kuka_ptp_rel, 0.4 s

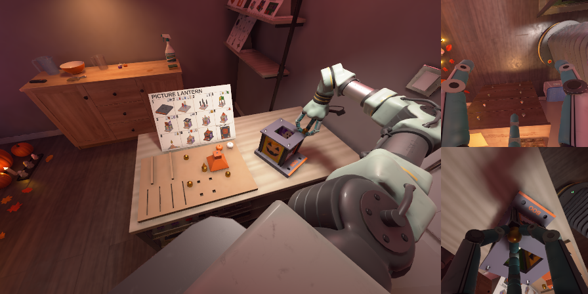R joints 112 100 -109 78 -129 111 30, 262 -710 176, 0 1 -100, -4 100 1, 19, tips 0 -18 146, 15 8 146, -16 8 146. L joints 52 95 -39 116 -125 124 -110, 308 501 277, 0 0 -100, 0 -100 0, 142, tips 0 82 147, 71 -41 147, -71 -41 147. Torso joints 410. Base. Head -40 46. Camera 85 -54 646, 53 -45 -72, -65 -76 0

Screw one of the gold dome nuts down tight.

R: PTP_REL {A1 5.49, A2 0.43, A3 -3.94, A4 0.24, A5 -2.49, A6 1.61, A7 47.14}
R: GRIP(4.3)
L: PTP_REL {A1 -0.03, A2 0.00, A3 -0.14, A4 0.01, A5 0.07, A6 -0.23, A7 0.13}
